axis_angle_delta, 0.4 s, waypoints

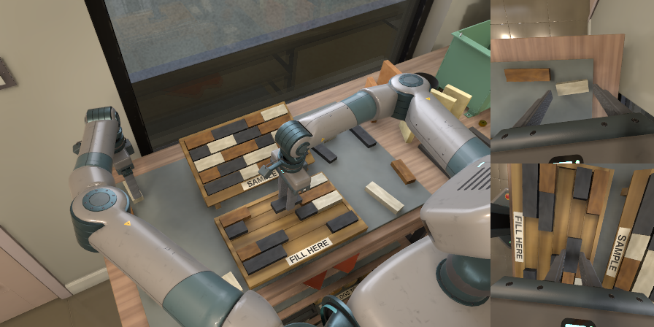R 498 -15 76, 0 0 -100, 100 -1 0, 33. L 788 376 66, 0 0 -100, 99 11 0, 103. Base. Camera 13 346 957, 58 -28 -77, -45 -89 -2

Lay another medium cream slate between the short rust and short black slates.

right position: -0.1 -0.1 -1.9; gripper: 2.3
left position: 0.1 0.0 -2.1
base: 0.0 0.0 0.0
